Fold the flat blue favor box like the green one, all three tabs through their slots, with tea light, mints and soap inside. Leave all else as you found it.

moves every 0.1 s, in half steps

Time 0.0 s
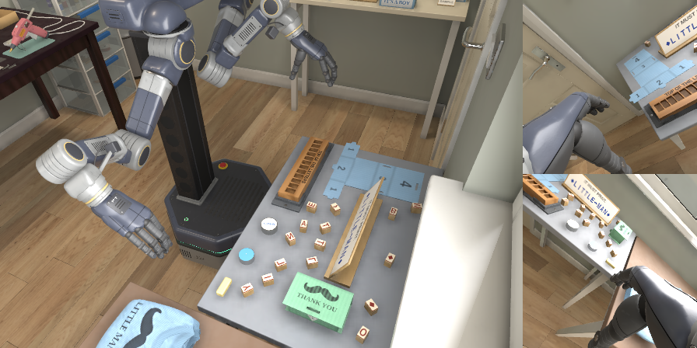C543 R426668385500600500593500462096t515488623i521606624m504606625r487607622l472604602e403660454 L530648510500600500407500538096t515512623i521394624m504394625r487393622l472396602e455650538

R498498502 L498498502
B502501496
B506504484
B511507469
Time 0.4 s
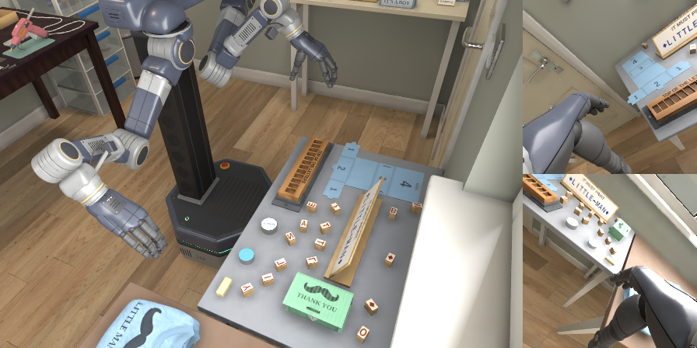C543 R422668386500600500591500459096t515488623i521606624m504606625r487607622l472604602e402660454 L530647507500600500409500541096t515512623i521394624m504394625r487393622l472396602e456650538

L502500504 B517511456
B521513445
B524515436
B526516431
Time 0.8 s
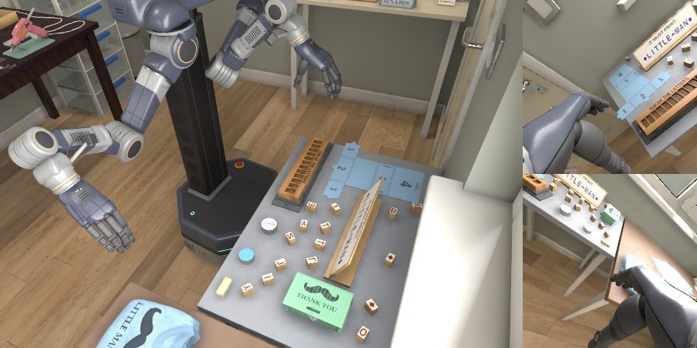C543 R403668393500600500583500443096t515488623i521606624m504606625r487607622l472604602e396660463 L531647493500600500417500556096t515512623i521394624m504394625r487393622l472396602e462650537

B527516430
B526515433
B524514439
B520512447
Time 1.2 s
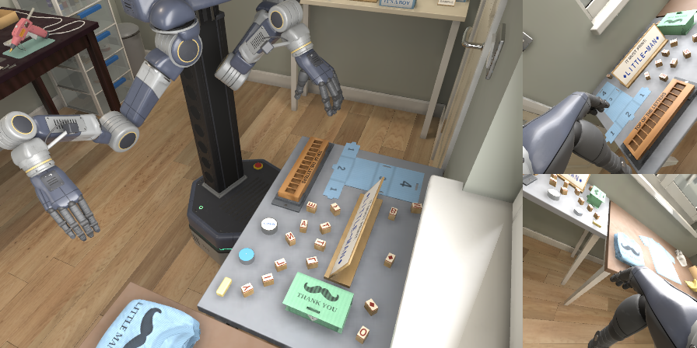C543 R383668404500600500570500428096t515488623i521606624m504606625r487607622l472604602e390660475 L528648477500600500430500572096t515512623i521394624m504394625r487393622l472396602e470650533

B515509459
B510506473
B504503487
hold
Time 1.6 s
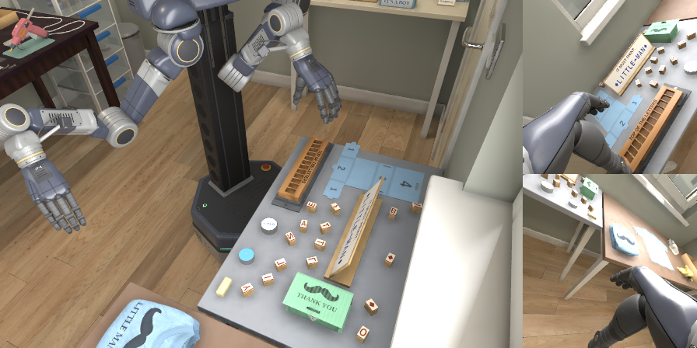C543 R376668409500600500564500423096t515488623i521606624m504606625r487607622l472604602e387660480 L526647471500600500436500577096t515512623i521394624m504394625r487393622l472396602e473650531

hold
hold
hold
R502498502
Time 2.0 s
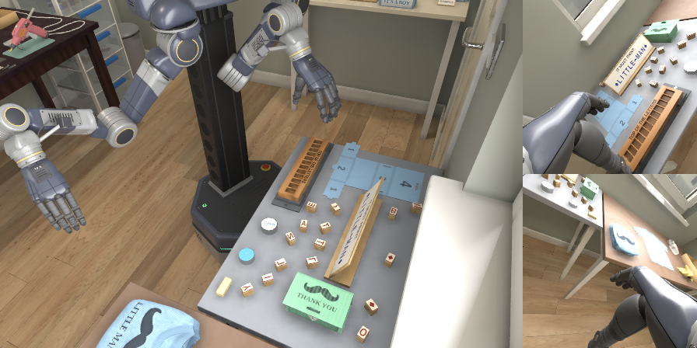C543 R376668409500600500564500423096t515488623i521606624m504606625r487607622l472604602e387660480 L526647471500600500435500576096t515512623i521394624m504394625r487393622l472396602e473650531

Ri499500500m500496500
Ri497500500m500476497r500484501l500495502
Ri496500500m501450480r500456492l502471507
Ri495500500m502446456r502439465l506443491
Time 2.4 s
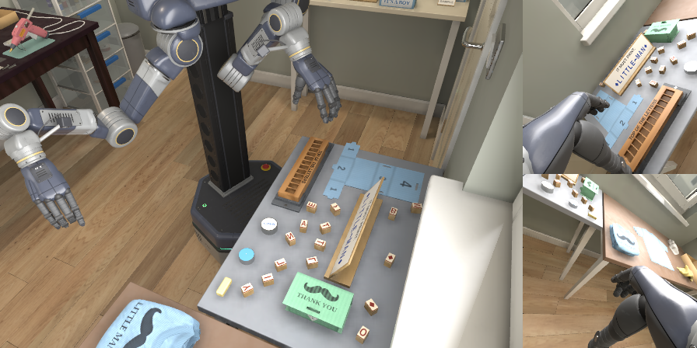C543 R376668409500600500564500423082t515488623i518605624m505565613r487572618l473584609e387660480 L526647471500600500436500576096t515512623i521394624m504394625r487393622l472396602e473650531

Rm502467457r503454448l507443463
Rm501489475l504469455
Rl500493469
Rm500499495l500500490
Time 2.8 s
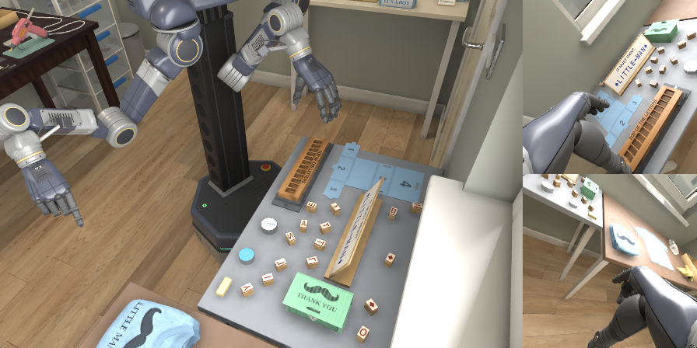C543 R376668409500600500564500423072t515488623i515605624m506544578r490539570l478538563e387660480 L526647471500600500436500576096t515512623i521394624m504394625r487393622l472396602e473650531

Rr500501496l501501495
Rr500501496l501501497
Rr500500498 Lr500501500
Rr500500499 Li501500500m501500500r500518501l500505503
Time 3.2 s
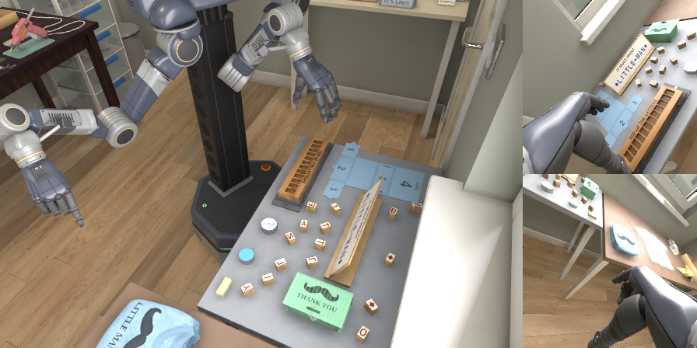C543 R376668409500600500564500423072t515488623i515605624m506543574r490540567l479539560e387660480 L526647471500600500436500576096t515512623i521394624m504394625r487393622l472396602e473650531

Li502500500r501548490l503533506
Li502500500m502500500r502562461l507560489
Lr502542450l507556460
Lr501516459l502528455
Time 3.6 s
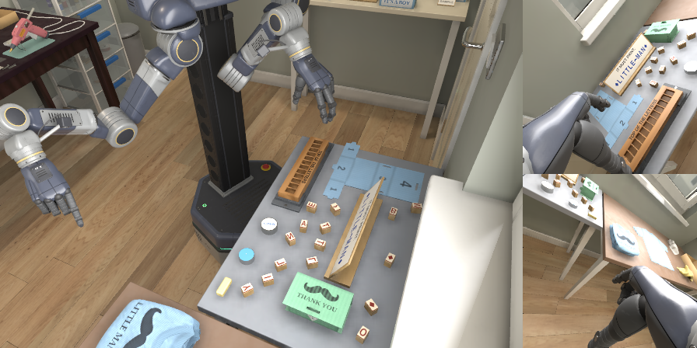C543 R376668409500600500564500423072t515488623i515605624m506543574r490540566l479539559e387660480 L526647471500600500436500576096t515512623i523394624m506394625r489458586l478457590e473650531

Ll501505473
hold
Lr501500498l501500498
Ll501500498
R502498504t500502501i500494502 Lt500498501i500504501m500502500l500499497
R521490508500498500500t500510501i500484500 L506504501500504500500t500489501i500514501m500511500r500500499
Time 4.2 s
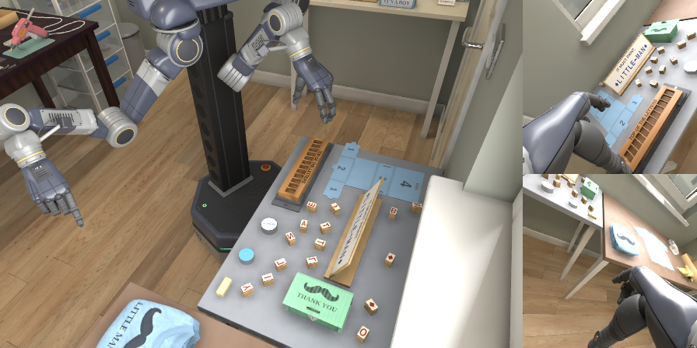C543 R376668409500600500564500423071t515488623i515604624m506543574r490540566l479539559e387660480 L526647471500600500436500576096t515512623i523396625m506394625r490460567l479462561e473650531

R546482515500496500500t500512501i500484498 L516508496498510502500t500489501i501514501m500512500
R577474522500494500500t500513501i500489494 L521512494498512504500t500487500i501511500m500512500
R602466530498494498500i501489483 L524512496498512502500t500488500i500511500m500512500
R616468534500492498500i500493489 L527516493496516502500t500487500i500511500m500512500
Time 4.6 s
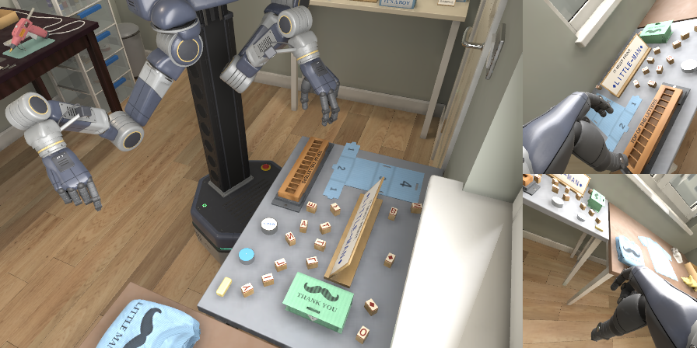C543 R392663413500600499567499426045t515504626i515583617m506543574r490540566l479539559e392665480 L530650470498600500442499582069t515496624i524413626m506410625r490460566l478461560e475650529

R622476536500490498500t500501497i500497492e532524497 L533522491496520504500t500486500i500511500m500512500
R626486535500490498500t500505493i500499497e534526501 L539524488497522506500t500488500i500512500m500512500
R626496537500492498500t500510485e530526503 L539524488497522506500t500490500i500512500m500512500
R628504537500490498500t501513490i500497499e523522510 L541524488496522504500t500491500i500506500m500512500
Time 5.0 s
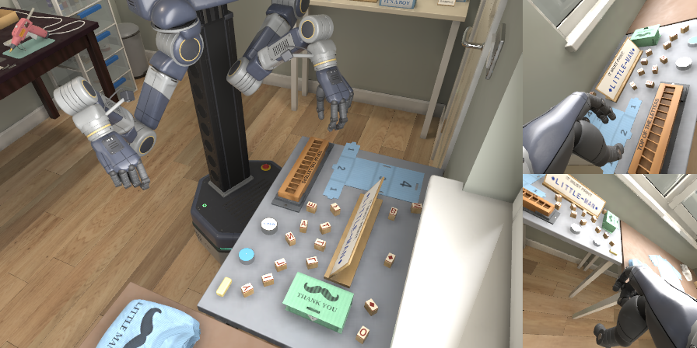C543 R419660421501600499572499431036t516510618i516579608m506543574r490540566l479539559e399671480 L538655467494600498456499590038t515481624i524429626m506426625r490460566l478461560e481651524

R628508537500490498500t500499500i500500499e521518508 L541524486496524504500t500491500i500506500m500505500
R626510537500490498500t500500497e519512504 L541526486497524506500t500497500m500505500
R626510535500490498500t499502497i500497499r500500499e508504499 L541526486497524506500t500497500
R626510535500490498500t500512495i502490498m500500497r500500497l500500498e507500489 L541526488496524504500t500497499i500503499m500503499l500500499
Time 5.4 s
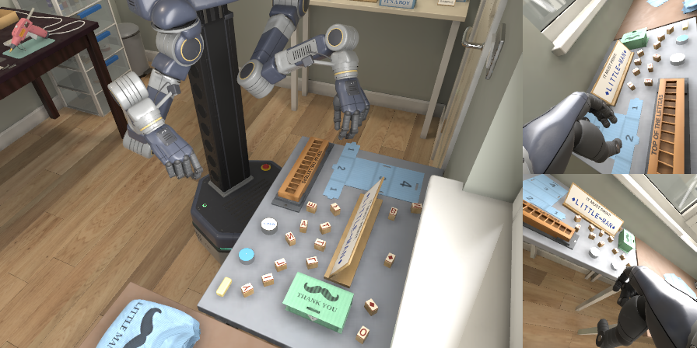C543 R444662428501600499577498436032t516514613i516578607m506543574r490540566l479539559e403673481 L546661464490599498471499596025t515474624i524434626m506433625r490460566l478461560e490650519

R626510537500492498500t500501495i500501500m501500500r499500500l500499500e508492477 L541526488496524504500t500499500i500501500m500501500
R626510537500492498500m500500501r500500501l500500501e518492464 L543526486497524506500t500499500
R628510535498490496500e536494454 L543526486497522506500i500499500
R628512535498490496500 L541526486497522506500
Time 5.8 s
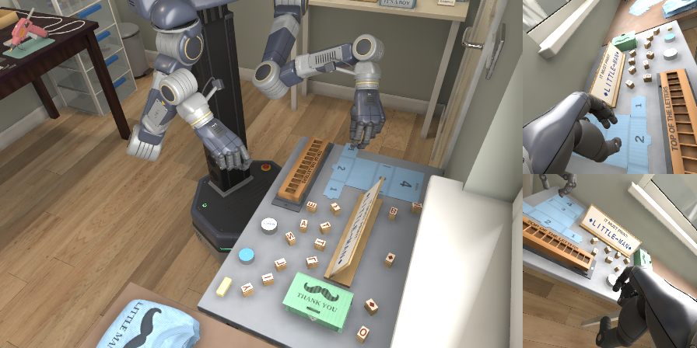C543 R476665437502600498582497442030t516516607i516578607m506543574r490540566l479539560e407672473 L556667460485599498492501600022t515472624i524435626m506435625r490460566l478461559e501648514

R626510535500490498500 L541524486497524506500
R626510535500490498500 L541524488496524504500
R626510535498492498500 L541526488496524504500
R626516535498492498500e576480454 L539524486496522504500
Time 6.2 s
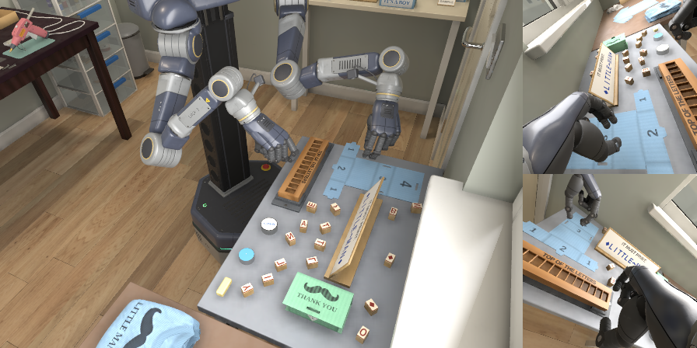C543 R501667444503600499585497448030t516516607i516578607m506543574r490540566l479539560e423669461 L564673457481598499508502600022t515472624i524435625m506435625r490460566l478461559e515647511

R626522535498490498500 L537522488496520504500
R622530534498490498500e585496485 L535522488498520504500
R618540534498492498500e582502498 L535522488498520504500
R612546531498492498500e572498501 L529516491496516504500
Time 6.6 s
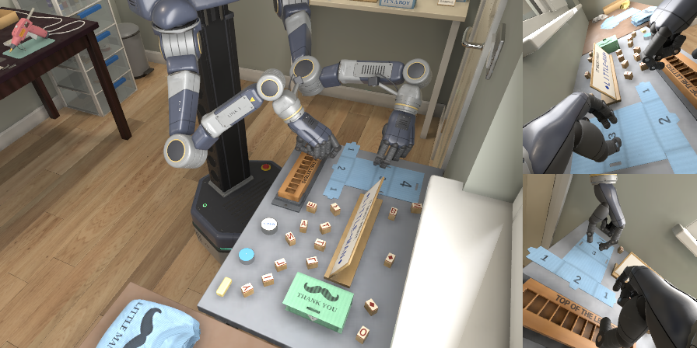C543 R532674453503600498589496455030t516516607i516578607m506543574r490540566l479539560e442666456 L573679453477597502527505596022t515472624i524435625m506435625r490460566l478461559e529644510

R601548528500494498500e563496504 L519510494498512502500
R579540522500496496500e549496505 L514508497498510500500
R554530515498496498500 L514508497498508502500
R529516505 L510506497
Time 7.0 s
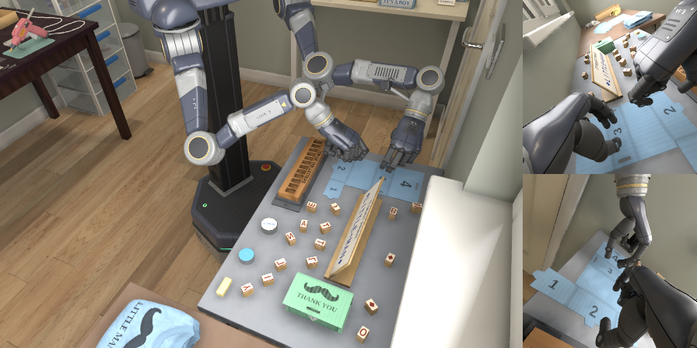C543 R550683459504600498591496459030t516516607i516578607m506543574r490540566l479539560e454665457 L577681452475597503535506594022t515472624i524435625m506435625r490460566l478461559e537642511

L504500500500502500500
R500500498500500498500 L498498502
hold
hold
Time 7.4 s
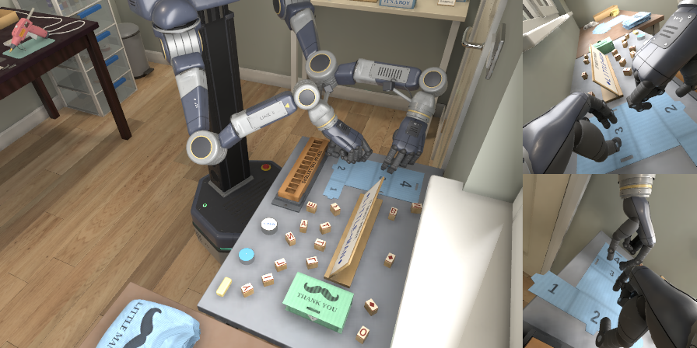C543 R552684459505600498591495459030t516516607i516578607m506543574r490540566l479539560e454665457 L578682451475597503535506593022t515472624i524435625m506435625r490460566l478461559e538641511

hold
R498498502
L498498504
hold
R498498500
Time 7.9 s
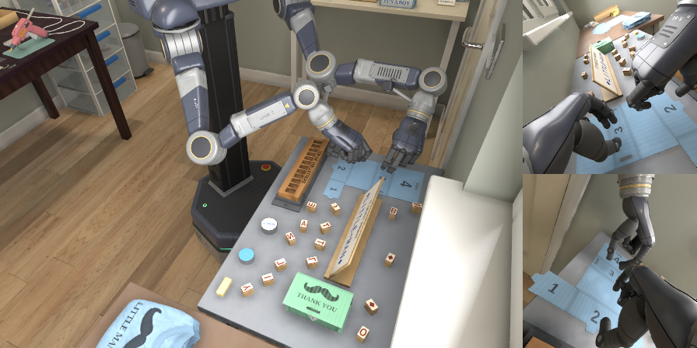C543 R551684459505600498591495459030t516516607i516578607m506543574r490540566l479539560e454665457 L578682452475597503535506593022t515472624i524435625m506435625r490460566l478461559e538641511

hold
hold
hold
Le507514509
Le516526516
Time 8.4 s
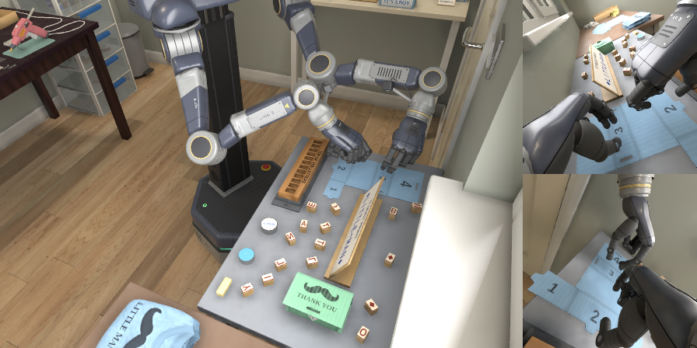C543 R551684459505600498591495459030t516516607i516578607m506543574r490540566l479539560e454665457 L578681452475597503535506593022t515472624i524435625m506435625r490460566l478461559e538643512

Le520532522
Le520528522
Le522526522
L498498502498500500500e525524524
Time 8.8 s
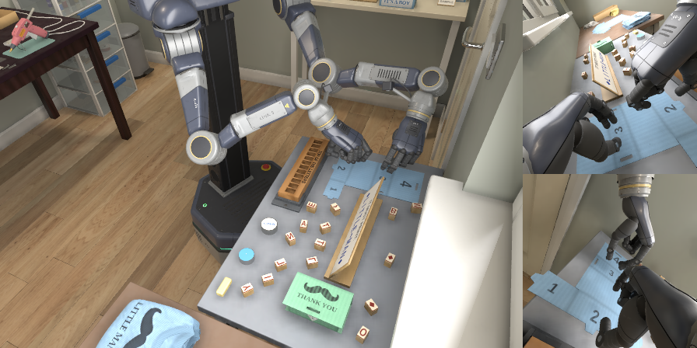C543 R551684459505600498591495459030t516516607i516578607m506543574r490540566l479539560e454665457 L578682452475597503535506593022t515472624i524435625m506435625r490460566l478461559e542649516

Le525522524
Le527520523
Le528518523
Le528512523
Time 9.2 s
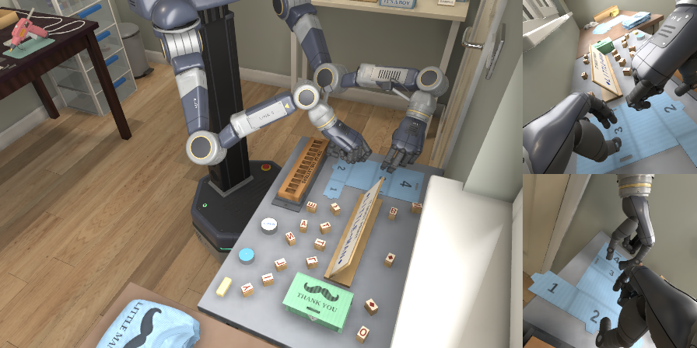C543 R551684459505600498591495459030t516516607i516578607m506543574r490540566l479539560e454665457 L578682452475597503536507593022t515472624i524435625m506435625r490460566l478461559e547654522

hold
hold
hold
hold
hold
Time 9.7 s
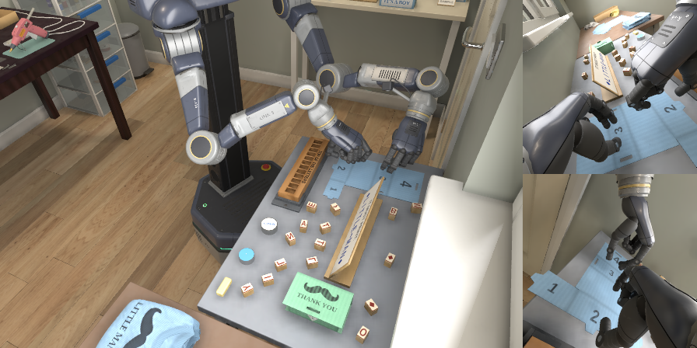C543 R551684459505600498591495459030t516516607i516578607m506543574r490540566l479539560e454665458 L578682452475597503535507593022t515472624i524435625m506435625r490460566l478461559e549655523

L502494500e509498505
L504488496498500496500e517500508
L507486493496498496500e521500512
L507484493494498497500e524500516
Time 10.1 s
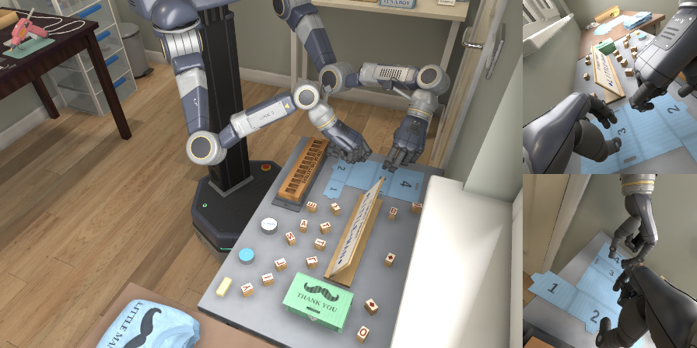C543 R551684459505600498591495459030t516516607i516578607m506543574r490540566l479539560e454665457 L579680451477597501535507593022t515472624i524435625m506435625r490460566l478461559e552655525

L508482495493500495500e528498517
L506484495495500494500e532496521
L501488494496500496500e534496523
L500494496e537496524
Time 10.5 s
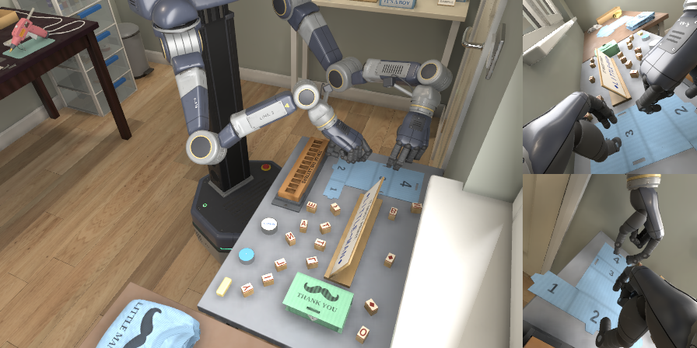C543 R551684459505600498591495459030t516516607i516578607m506543574r490540566l479539560e454665457 L580677449480598498535509593022t515472624i524435625m506435625r490460566l478461559e558655530

L498500500498502500500e537494526
L496504504e535494529
R498498502 L493510507502500502500e533494529
L491516511504500504500e529494527
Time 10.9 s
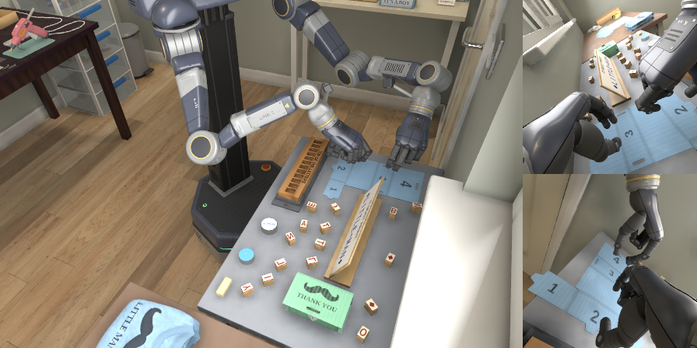C543 R551684459505600498591495459030t516516607i516578607m506543574r490540566l479539560e454665457 L580678449480598498536509593022t515472624i524435625m506435625r490460566l478461559e566655536

L491518513505500506500e525494524
L491518513505500506500e522494522
L493518513505498506500e518496518
L495514511502498504500e514496515
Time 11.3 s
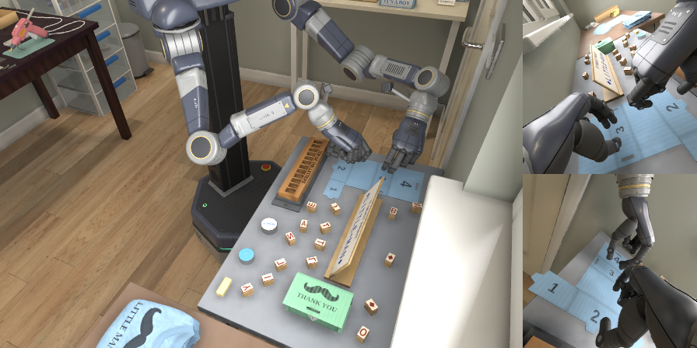C543 R551684459505600498591495459030t516516607i516578607m506543574r490540566l479539560e454665457 L578682452476597501535507593022t515472624i524435625m506435625r490460566l478461559e571654542

L495510509502500502500e509496509
L496506504e504496502
L498500502
hold
hold
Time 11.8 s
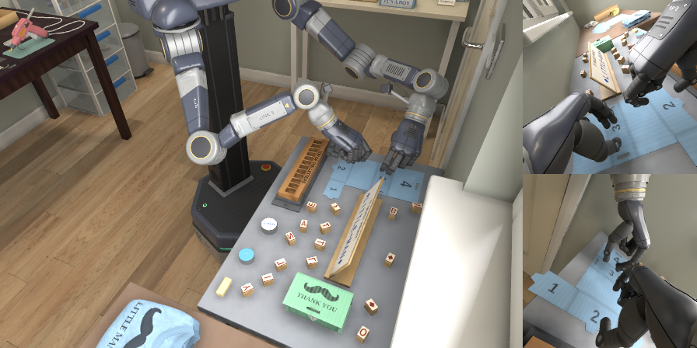C543 R551684459505600498591495459030t516516607i516578607m506543574r490540566l479539560e454665457 L578684453475597502535507593022t515472624i524435625m506435625r490460566l478461559e572654543

R500510502 L498514502
R502520504 L498528502500498502500
R502524504 L498530500
R502522504 L498524500
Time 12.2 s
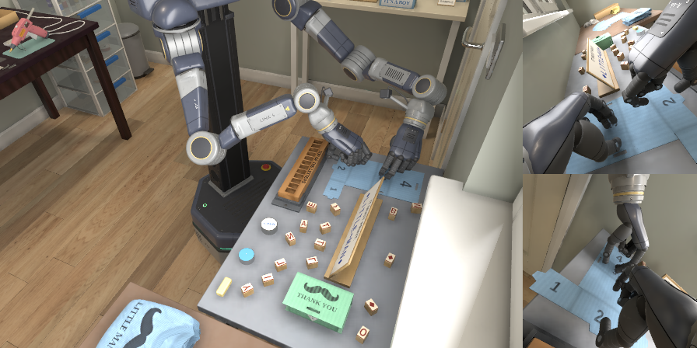C543 R552687459504600498591495459030t516516607i516578607m506543574r490540566l479539560e453667459 L578689453474597502534507594022t515472624i524435625m506435625r490460566l478461559e571655544

R500512502
L496514502
Lt499500500
hold
L498512504
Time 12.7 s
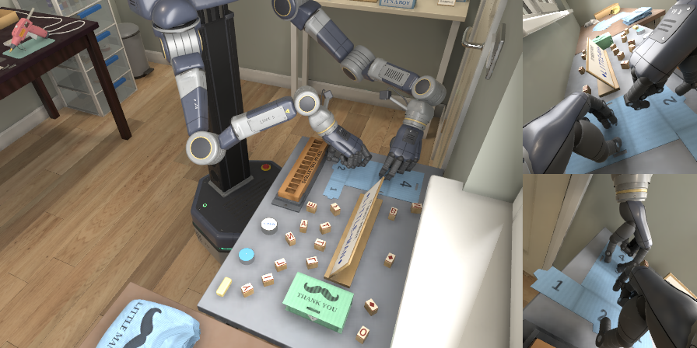C543 R552689459505600498591495459030t516516607i516578607m506543574r490540566l479539560e453667459 L578689452475597502534507594022t516472624i524435625m506435625r490460566l478461559e571655543

L503512508t498499501
L509510513
L516510518
L520510520t497503501m500501500
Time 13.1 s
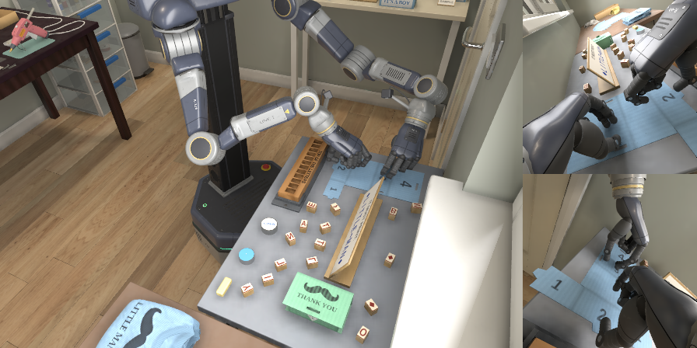C543 R552689459505600498591495459030t516516607i516578607m506543574r490540566l479539560e453667459 L580689454474597501534508594018t516468624i524435625m506433625r490460566l478461559e572655544

L520510522
L518510520t497506500
R500500502 L512510515t498505500m500502500
Lm500503500
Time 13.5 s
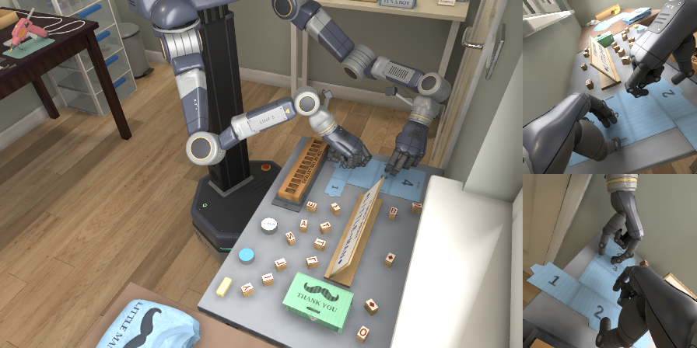C543 R552689459505600498591495459030t516516607i516578607m506543574r490540566l479539560e453667459 L583689457474597501534508594021t515470624i524435625m507433625r490460566l478461559e572656546

Lt499504500
L501508506
R498498498 L501506506m499502500
R486498479 L501498506
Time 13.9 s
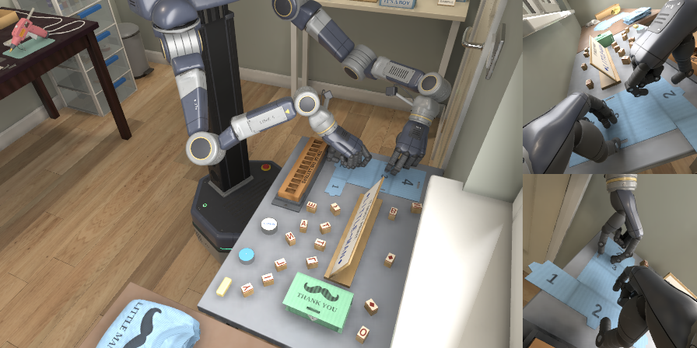C543 R552689459505600498591495459030t516516607i516578607m506543574r490540566l479539560e453667459 L583689457474597501534508594022t514472624i524435625m507435625r490460566l478461559e573656546

R476498460502500502500 L500488504t500503501
R469498449502502504500 L498478502t501501500
R464496443502502504500 L496474500t501499500m500499500
R464496445502500504500e474488485 L496484502t501498500
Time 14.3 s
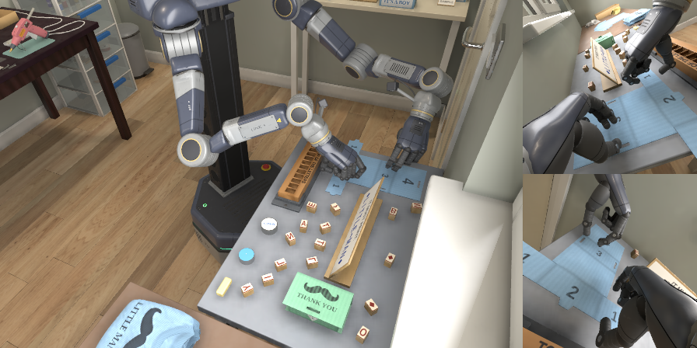C543 R545689447502600500591498458030t516516607i516578607m506543574r490540566l479539560e448667458 L583685457474597502534507594023t515473624i524435625m506435625r490460566l478461559e573655546

R469500451500500504500
R480512466500502504500 Lt500499500
R490522485
R496526498
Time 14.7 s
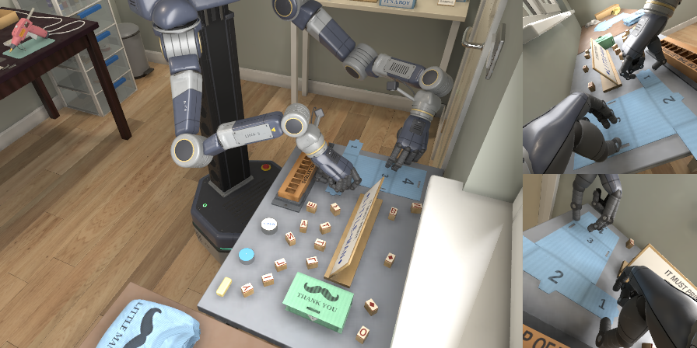C543 R541692440500600500591500458030t516516607i516578607m506543574r490540566l479539560e444667457 L583685457474597502534507594022t515472624i524435625m506435625r490460566l478461559e573655546

R498522502
R498512502
hold
hold
Rt500503500i500496501
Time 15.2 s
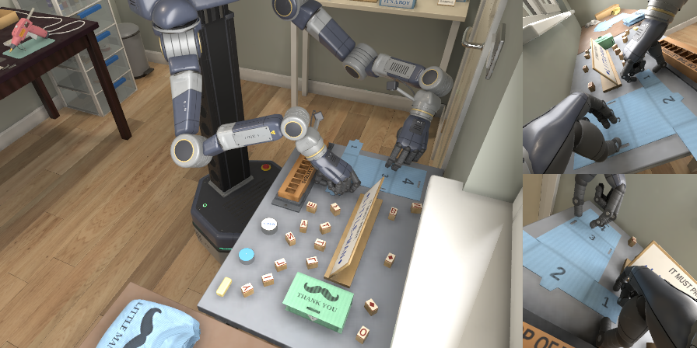C543 R541694441500600500591500458030t516516607i516578607m506543574r490540566l479539560e443668458 L583685457474597502534507594022t515472624i524435625m506435625r490460566l478461559e573655546

Rt501509500i501492501 L498498500
Rt500503500i500498500m500500499r500500499l500500499
Rt501505499i501496499m500500497r500500497l500500497
Rt501505498i501495498l501500497
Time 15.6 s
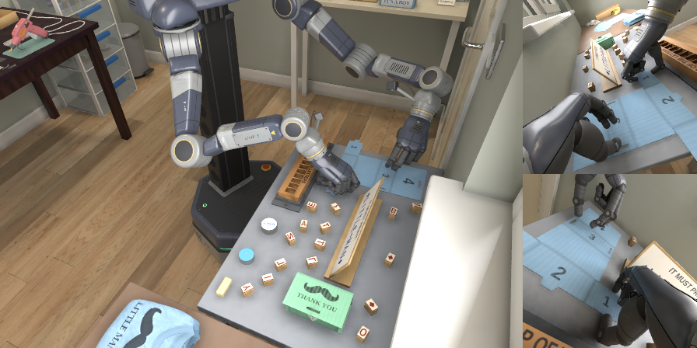C543 R541694440500600500591500458023t516521607i516574607m506544573r490540565l478539559e443668458 L583685457474597502534507594022t515472624i524435625m506435625r490460566l478461559e573655546

R498502502m500500497r500500497
Rm500500497r500500497l501501498
Rt500505499m500500497r500500497l501500498
Rt500506499i500494499m500500497r500500497l500500498
Rm500500497r500500497l500500498
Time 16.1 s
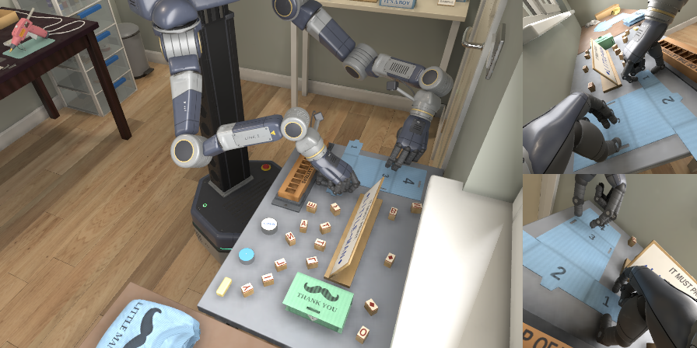C543 R541694440500600500591500458023t516521606i517574607m506544568r490540560l479540555e443668458 L583685457474597502534507594022t515472624i524435625m506435625r490460566l478461559e573655546

R498498502
R500496504m500500497r500501498l500501498
R515496513500498500500
R526496519500496500500t500505499i501495499
